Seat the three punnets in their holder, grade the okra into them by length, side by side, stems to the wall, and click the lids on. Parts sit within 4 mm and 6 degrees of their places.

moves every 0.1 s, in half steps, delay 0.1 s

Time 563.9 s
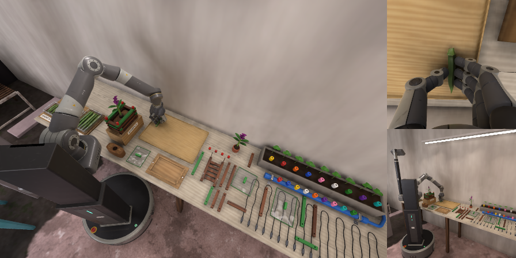C554 R451777467500600500411500546011t500482676i530515678m500516679r470517678e378645444

hold
R500482500
R498462502500498500500
R490436510500494500500
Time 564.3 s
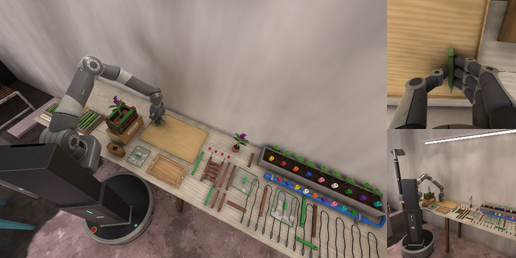C554 R451775467500600500411500546011t500482676i530515678m500516678r470517678e378644444

R476424522500486500500
R448446548500470502500
R420476570500456502500
R406494580500448502500
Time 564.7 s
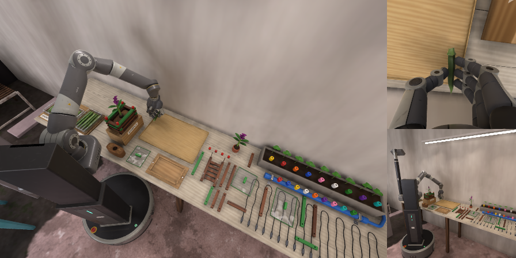C554 R443761474499600501404499530011t500482676i530515678m500516678r470517678e368635441

R402498578500444504500
R400500570500442504500
R396502564500442504500
R390500560500440504500
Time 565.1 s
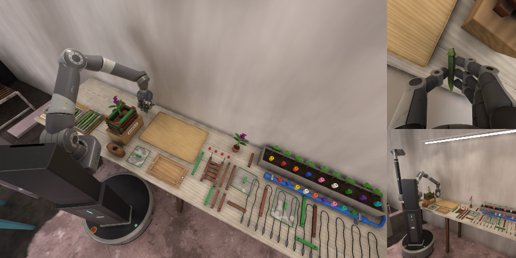C554 R424761489497600500400497492011t500482676i530515678m500516678r470517678e360635442

R388500554500438504500
R388500542498438502500
R388500534498436502500
R386500526498436504500e458494490
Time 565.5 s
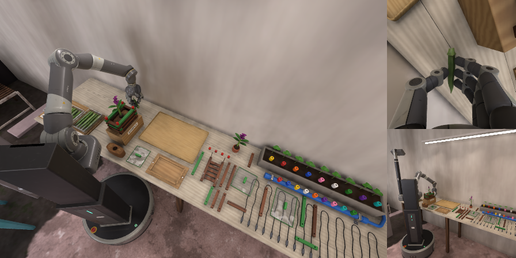C554 R395761501496600496419495442011t500482676i530515678m500516678r470517678e346635440

R386500518498436504500e460490488
R386500508498436504500
R386500500498438502500
R386500490498438502500
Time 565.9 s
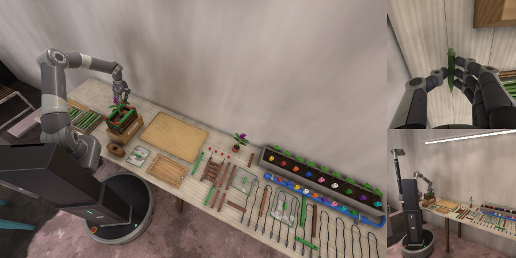C554 R373761504496600493451492413011t500482676i530515678m500516678r470517678e339634438

R384500484496436502500
R384500476496436500500
R386500470496438500500
R384500460496438500500
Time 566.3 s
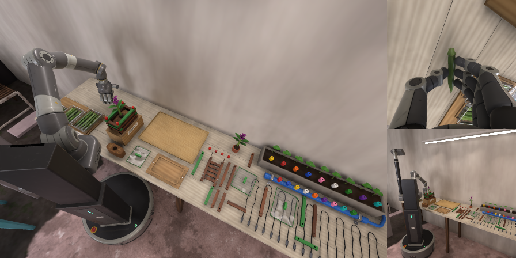C554 R348761500500599490498490401011t500482676i530515678m500516678r470517678e326631432

R388498454498438500500
R388498448498438500500e454478456
R390500442496440498500
R394500438496442498500
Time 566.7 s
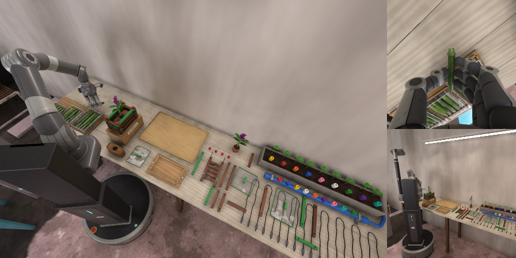C554 R322761490506599489545488411011t500482676i530515678m500516678r470517678e314627423

R396500434496444498500
R400500430498446498500
R412502436498452500500e450492442
R438514452498466500500
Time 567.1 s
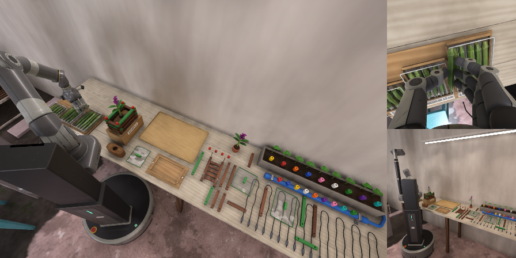C554 R300761475512599491578485439011t500482676i530515678m500516678r470517678e304624411

R466526472498482500500
R488530490498492500500
R498524498500498500500
R498514500
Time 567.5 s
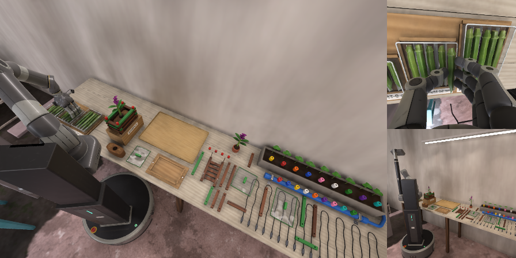C554 R291766468514599492588484455011t500482676i530515678m500516678r470517678e297626406

hold
hold
hold
hold
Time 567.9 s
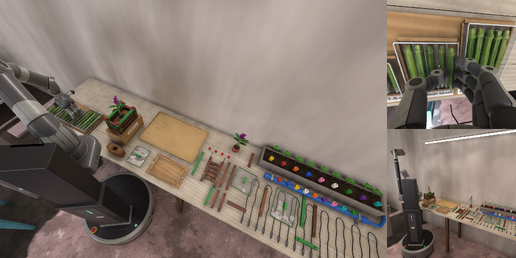C554 R290767468514599493588484454011t500482676i530515678m500515678r470517678e296628407

R502500498
R504500498t500504498m500497499r500499500
Rt500501500i500499500m500499500
Rt500499500i500501500m500501500r500501500
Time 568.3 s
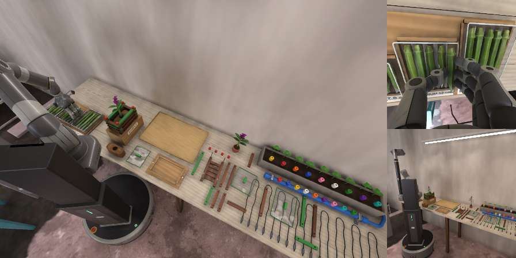C554 R291767468514599493588484454011t500482676i530515678m500515678r470517678e297627407

Rt500498500i500503500m500502500r500502500
Rt500497500i500504500m500504500r500504500
Rt500496500i500505500m500505500r500505500
Rt500496500i500505500m500505500r500503500
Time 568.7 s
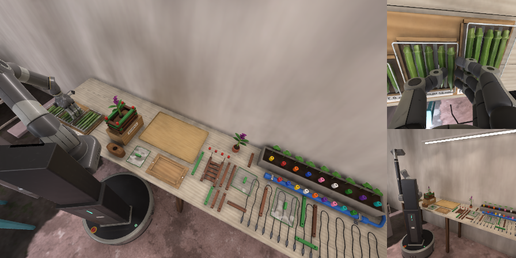C554 R291767467514599493588484454015t500479676i530517678m500518678r470519678e297627407

hold
hold
hold
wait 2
Re490504492
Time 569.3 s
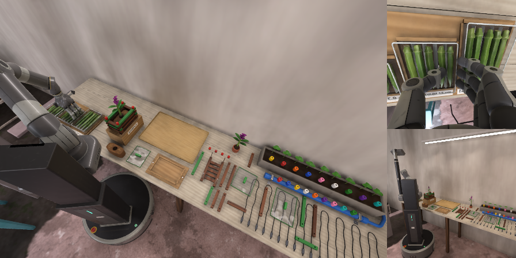C554 R291767467514599493588484454024t500475676i530522678m500522678r470522678e297627407

Re476512482
Re466520474
R500500500e464524472
Re464526472
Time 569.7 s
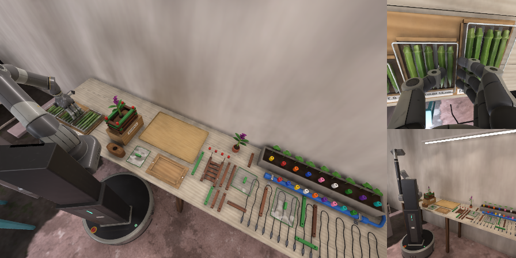C554 R291767467514599492588484454024t500475676i530522678m500522678r470522678e292630403

Re464528472
Re464530470
Re464534470
Re464538470
